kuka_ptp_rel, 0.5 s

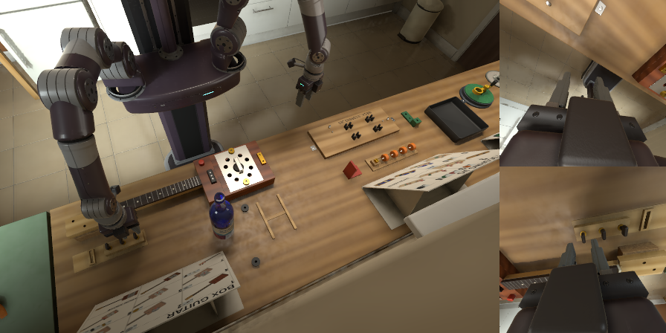R joints 18 42 30 76 1 32 -19, 483 -325 94, 1 0 -100, 0 -100 0, 32. L joints 51 10 35 110 0 25 -31, 254 430 184, -1 0 -100, 34 -94 0, 46. Torso joints 733. Base. Camera 845 -111 948, -44 24 -86, 41 91 5

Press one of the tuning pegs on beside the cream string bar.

R: PTP_REL {A1 -0.01, A2 4.08, A3 0.41, A4 -2.45, A5 -0.04, A6 -1.92, A7 -0.45}
L: PTP_REL {A1 -0.05, A2 0.03, A3 -0.01, A4 -0.03, A5 -0.03, A6 0.01, A7 0.08}
